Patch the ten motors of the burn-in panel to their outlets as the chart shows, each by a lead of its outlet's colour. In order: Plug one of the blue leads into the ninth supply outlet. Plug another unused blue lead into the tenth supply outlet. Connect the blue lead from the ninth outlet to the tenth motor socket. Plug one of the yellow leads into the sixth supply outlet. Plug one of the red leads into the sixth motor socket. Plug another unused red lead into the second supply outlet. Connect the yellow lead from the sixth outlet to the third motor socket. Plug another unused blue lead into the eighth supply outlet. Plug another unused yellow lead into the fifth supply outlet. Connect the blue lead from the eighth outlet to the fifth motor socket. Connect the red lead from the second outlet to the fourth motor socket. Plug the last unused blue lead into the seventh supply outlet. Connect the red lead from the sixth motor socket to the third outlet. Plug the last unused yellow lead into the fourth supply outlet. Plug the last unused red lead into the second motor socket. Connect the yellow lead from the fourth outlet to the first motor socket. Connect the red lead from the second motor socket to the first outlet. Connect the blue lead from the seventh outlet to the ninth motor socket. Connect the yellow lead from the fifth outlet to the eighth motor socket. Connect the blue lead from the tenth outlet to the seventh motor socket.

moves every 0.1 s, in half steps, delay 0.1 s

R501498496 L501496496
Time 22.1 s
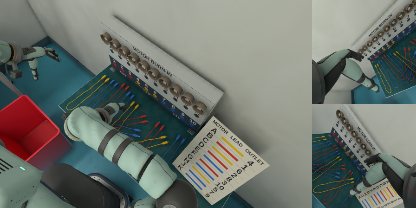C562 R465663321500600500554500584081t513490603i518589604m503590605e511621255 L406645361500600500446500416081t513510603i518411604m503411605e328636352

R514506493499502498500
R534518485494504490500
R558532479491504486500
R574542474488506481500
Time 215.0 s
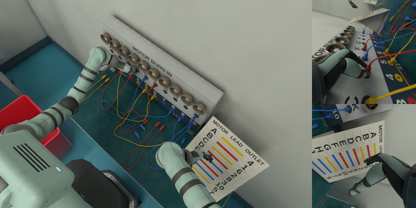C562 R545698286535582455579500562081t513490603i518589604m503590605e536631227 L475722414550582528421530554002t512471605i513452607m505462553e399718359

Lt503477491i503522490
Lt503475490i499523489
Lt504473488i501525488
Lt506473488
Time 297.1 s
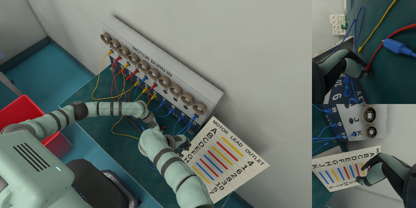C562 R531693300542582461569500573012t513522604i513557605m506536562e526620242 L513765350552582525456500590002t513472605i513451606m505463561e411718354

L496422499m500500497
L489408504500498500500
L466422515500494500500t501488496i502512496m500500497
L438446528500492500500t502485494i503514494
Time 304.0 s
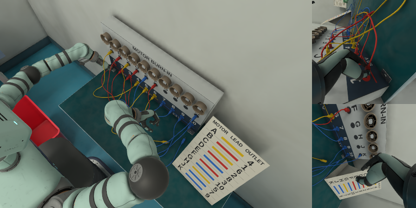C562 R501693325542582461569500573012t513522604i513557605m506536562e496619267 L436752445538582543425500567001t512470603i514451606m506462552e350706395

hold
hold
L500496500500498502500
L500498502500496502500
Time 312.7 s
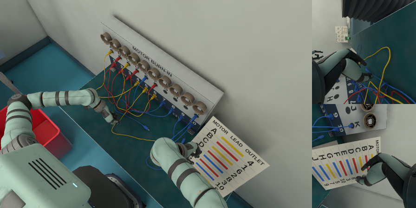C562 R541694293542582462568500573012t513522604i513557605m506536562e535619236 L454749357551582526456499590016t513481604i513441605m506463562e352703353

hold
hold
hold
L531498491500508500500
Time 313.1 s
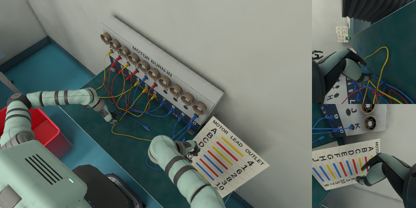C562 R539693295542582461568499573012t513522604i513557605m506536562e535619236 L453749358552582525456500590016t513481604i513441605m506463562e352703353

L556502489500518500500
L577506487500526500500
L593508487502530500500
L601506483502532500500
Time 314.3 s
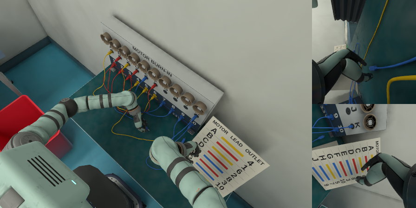C562 R540693294542582461568500573012t513522604i513557605m506536562e535619236 L492762351557582501498500600016t513481604i513441605m506463562e399716356

hold
hold
hold
L498498500
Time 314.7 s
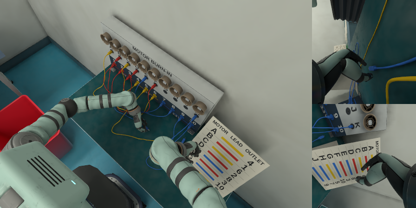C562 R540693294542582461568500573012t513522604i513557605m506536562e535619236 L492762351557582502497500600016t513481604i513441605m506463562e399716356

L498498501
hold
L498496500
hold
hold
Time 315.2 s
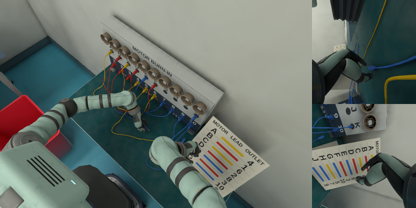C562 R540693294542582461568500573012t513522604i513557605m506536562e535619236 L492762352557582502497500600016t513481604i513441605m506463562e399716356

L499498498500504500500
L499500498500510500500
L498502500500512500500
L500502500500512500500
L500500500500512500500
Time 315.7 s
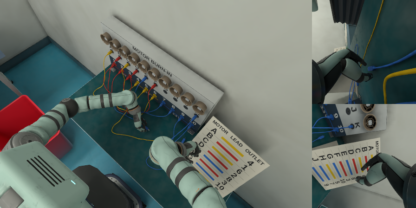C562 R540693294542582461568500573012t513522604i513557605m506536562e535619236 L492763351557582498503500600016t513481604i513441605m506463562e401715356

L498500500500512500500
L498502500502512500500
L498502500502510500500
L499500498500510500500
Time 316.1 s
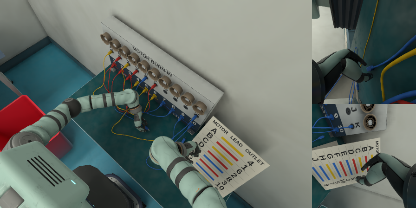C562 R540693294542582461568500573012t513522604i513557605m506536562e535619236 L492764352557582493512500599016t513481604i513441605m506463562e404715355

L499500498500512500500
L500502500500512500500
L500502500500510500500
L498500500500510500500
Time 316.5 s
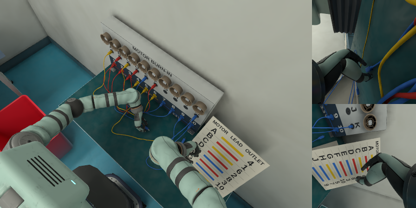C562 R540693294542582461568500573012t513522604i513557605m506536562e535619236 L492765352556582488521500598016t513481604i513441605m506463562e407714355

L498502500502512500500
L498502500502512500500
L498500500500510500500
hold
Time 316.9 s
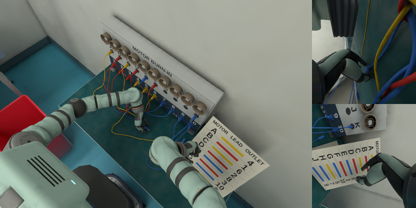C562 R540693294542582461568500573012t513522604i513557605m506536562e535619236 L491766352555582484529500596016t513481604i513441605m506463562e411713354

L499498498
Li499500500
hold
Lt500498500i500503500
L499496498t500496500i500506500
L499494498
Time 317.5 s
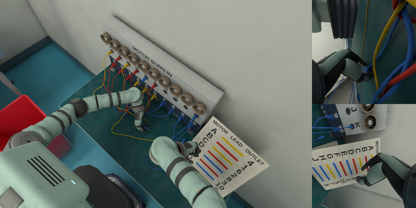C562 R540693294542582461568500573012t513522604i513557605m506536562e535619236 L491766352555582482531500595016t513481604i512441605m506463562e412713354

Lt500496500i500506500
Lt500496500i501506500
Li501506500
Lt500497500i501506500
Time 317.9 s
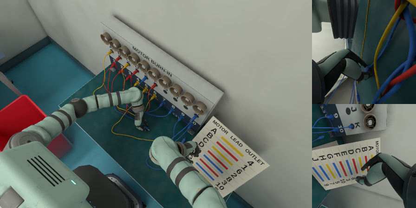C562 R540693294542582461568500573012t513522604i513557605m506536562e535619236 L491765352554582482531500595007t513476604i513448606m506463562e412713354

Lt500498500i500504499
Lt500492498i501509496m500500499
Lt501486495i502514493m500500497
Lt502484494i503515493
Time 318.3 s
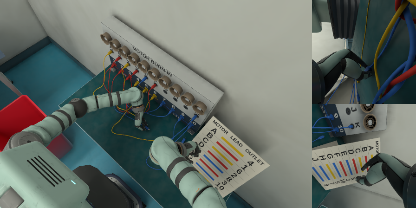C562 R540693294542582461568500573012t513522604i513557605m506536562e535619236 L491765352555582482531500595005t513475605i513452606m506463562e412713354

Lt502484494i503515494m500500497
L508490494500498500500t501485495m500500497
L517484488500494500500
L516486485500490500500m500500497
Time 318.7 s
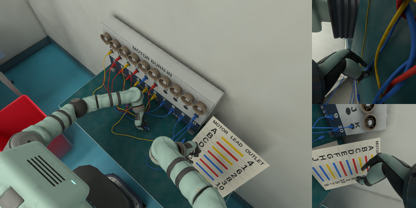C562 R540693294542582461568500573012t513522604i513557605m506536562e535619236 L492765351555582482531500595002t513473603i516452605m506463558e412713354

L511492488500484500500
L509496490500482500500
L508498492500482500500t502486496m500500498
L508498492500482500500
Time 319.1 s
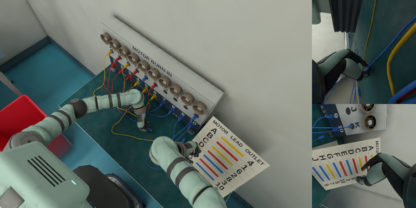C562 R540693294542582461568500573012t513522604i513557605m506536562e535619236 L496764349556582488520500598002t513473604i516452605m506463555e411714354

L509496490500482498500
L509496490500482498500t503486495m500499499
L508496492500482500500
L506496491500482500500
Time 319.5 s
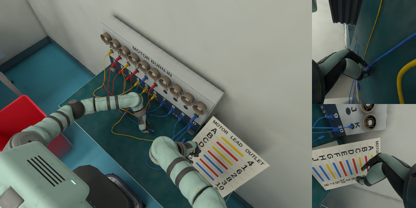C562 R540693294542582461568500573012t513522604i513557605m506536562e535619236 L498764347557582496507500600003t513473604i516452605m506463553e408716354

L507496489500482500500e491502502
L508502492500484498500
L506508493500488498500
L501506494
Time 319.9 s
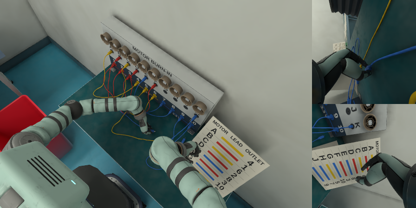C562 R540693294542582461568500573012t513522604i513557605m506536562e535619236 L500764346557582504493500600003t513472604i516452605m506462553e405717354

Lt503486495
L499498498500500500500
hold
Lt503488496i500514494
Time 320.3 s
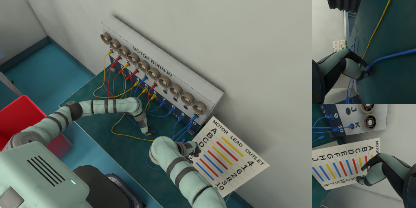C562 R540693294542582461568500573012t513522604i513557605m506536562e535619236 L500765346557582506490500600003t514473604i516452605m506462553e405718353

Lt501495499i500506498
Lt499500500i501500500
Lt499501500i501499500
Lt499501500i500498500
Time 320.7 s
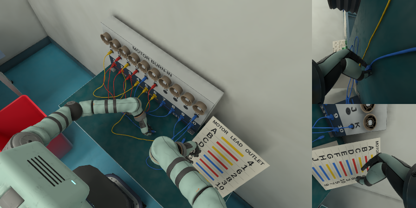C562 R540693294542582461568500573012t513522604i513557605m506536562e535619236 L500765346557582506490500600004t514474604i516452606m506462553e405718353

L500498500t500502500i500497500
Lt500504500i500495500
Li501495500
Lt500501499
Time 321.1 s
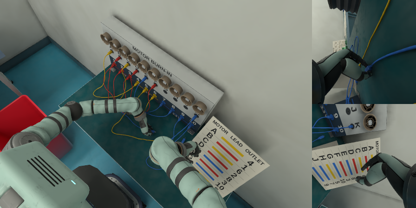C562 R540693294542582461568500573012t513522604i513557605m506536562e535620236 L500765346557582506491500600008t514477604i516449605m506462553e405718353

Lt500498499i501497500
Lt500498500
hold
L499496498i500498501
L499486498
L499474498
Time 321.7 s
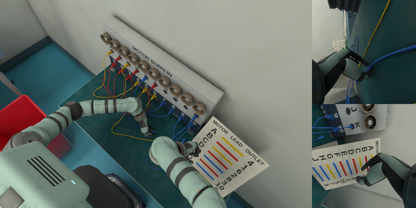C562 R540693294542582461568500573012t513522604i513557605m506536562e535619236 L500765346557582506490500600010t514476604i517445605m506462553e405718353

L499478498t499501500i498499500m500501504
L498488500m500502506
Li497499500m500501506
Lm500500505
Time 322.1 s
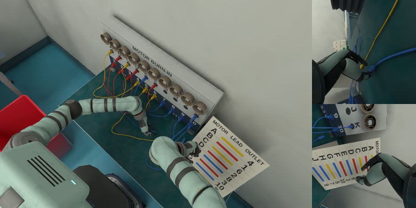C562 R540693294542582461568500573012t513522604i513557605m506536562e535619236 L500762346557582506490500600011t513477604i515444606m506463556e404716354

Lm500500504
L498498500500504500500
L498498500500510500500t500501501
L498496500500514500500
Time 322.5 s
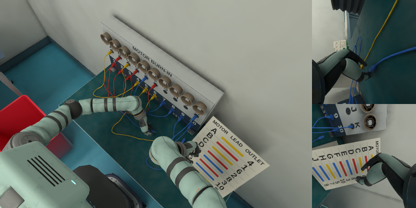C562 R540693294542582461568500573012t513522604i513557605m506536562e535619236 L500762346557582505492500600011t513477604i513443606m506464562e405716354

L498496501500514500500
L498498501500514500500
L498498500500514500500
L498496500500514500500
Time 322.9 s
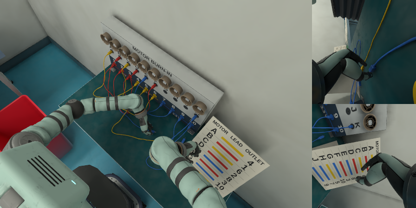C562 R540693294542582461568500573012t513522604i513557605m506536562e535619236 L500762346557582499502500600012t513478605i513443606m506464562e408715354

L498496501500514500500
L498496501500514500500
L498496501502514500500
L498498501502514500500
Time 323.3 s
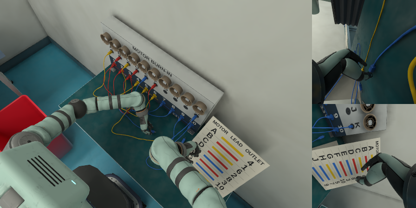C562 R540693294542582461568500573012t513522604i513557605m506536562e535619236 L500762346557582492513500599012t513478605i513443606m506464562e411714354

L496498499500512500500
L498496500500508500500
hold
L499496498
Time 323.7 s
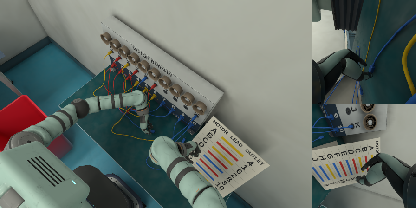C562 R540693294542582461568500573012t513522604i513557605m506536562e535619236 L499762347556582487522500598012t513478605i513443606m506464562e414713354

hold
hold
L499504498
L499514498
L498516500
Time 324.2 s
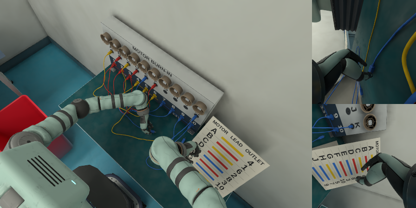C562 R540693294542582461568500573012t513522604i513557605m506536562e535619236 L499762347556582487522500597012t513478605i513443606m506464562e414713353

L498514500
L499508498
hold
hold
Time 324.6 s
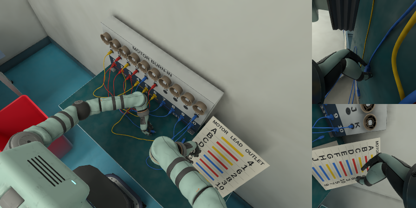C562 R540693294542582461568500573012t513522604i513557605m506536562e535619236 L499766347556582487522500597012t513478605i513443606m506464562e415714352

Lt500500499i500500499
Lt500497499i500503499
L499498498t500494500i500505500
L499496498t500495500i500504500
Lt500496500i500505500
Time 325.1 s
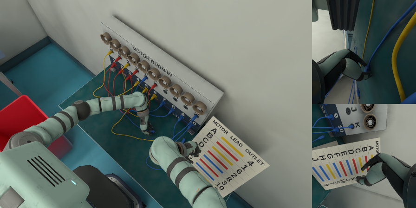C562 R540693294542582461568500573012t513522604i513557605m506536562e535620236 L499766347556582487522500597008t512475604i513445605m506464562e415714352

Lt500495500i500505500
Li500505500
L498496500t500499500
Lt501495498i501506498
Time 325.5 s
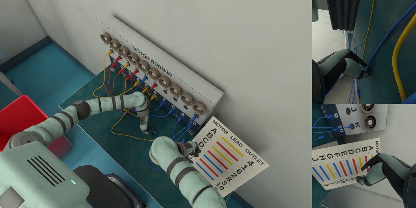C562 R540693294542582461568500573012t513522604i513557605m506536562e535619236 L499766347556582487522500597003t512472605i513449606m506464562e415714352

Lt501489496i502511496m500500498
Lt501491497i501508497m500500497
L499494498
L499476498t501491497i502509497m500500497
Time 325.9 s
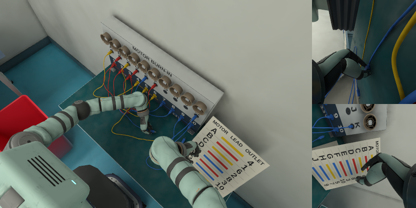C562 R540693294542582461568500573012t513522604i513557605m506536562e535619236 L499766347556582487522500597002t513471604i513450605m506464560e415714352

L499454498m500500497
L499434498
L499418498t501491497m500500497
L496416489500492500500t501489496i501512495e481466526
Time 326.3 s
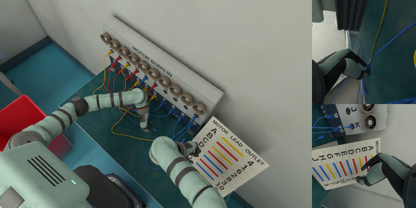C562 R540693294542582461568500573012t513522604i513557605m506536562e535619235 L499755347556582488522499598001t513471604i514450605m506464557e413711355

L493424476500484500500t502486495i502514494m500500497
L488442462498478500500t502484494i502516493
L486462456498474500500t503482493i503517493m500499498
L486472454498472500500t503479492i504519492
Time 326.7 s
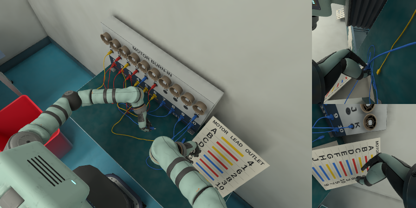C562 R540693294542582461568500573012t513522604i513557605m506536562e535619236 L498740341557582496508499600001t513471604i513451605m506464554e406706360

L487474452498472500500t502482493i503517493
L490474455498472500500t502487495i502512495
L493476461498472500500t502491497i502509497
L499478469496472499500
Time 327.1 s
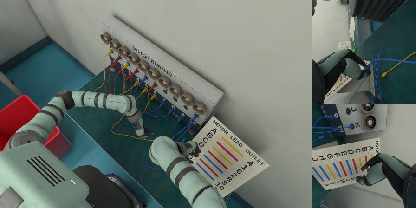C562 R540693294542582461568500573012t513522604i513557605m506536562e535619236 L495735332556582508486500599002t512471604i513451605m506463553e399706362

L507478477495474497500
L513478487493476496500i501509497
L520478494492476498500
L526480502493476496500
